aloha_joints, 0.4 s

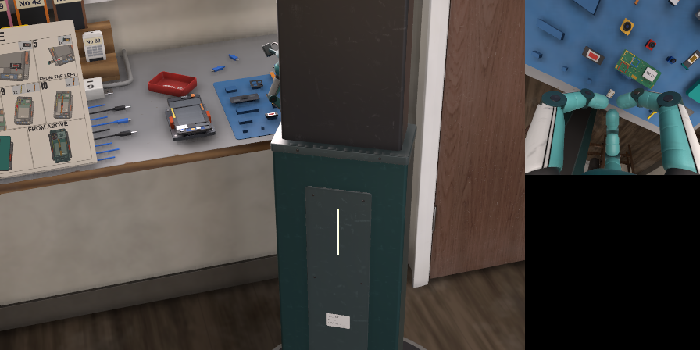R joints -29 -13 111 40 -96 95, 237 167 32, 0 0 -100, 49 -87 0, 15, tips 0 -16 136, 14 8 137, -14 8 137. Torso joints 821. Base. Camera -1395 -237 979, 80 24 -55, 26 -96 -5
[-0.509, -0.234, 1.936, 0.699, -1.673, 1.654, 0.10, 0.000, -0.016, 0.136, 0.014, 0.008, 0.137, -0.014, 0.008, 0.137, 0.821, 0.000, 0.000, 0.000]

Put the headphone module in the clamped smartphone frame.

[-0.510, -0.237, 1.854, 0.697, -1.590, 1.620, 0.10, 0.000, -0.015, 0.136, 0.014, 0.007, 0.137, -0.014, 0.008, 0.137, 0.821, 0.000, 0.000, 0.000]
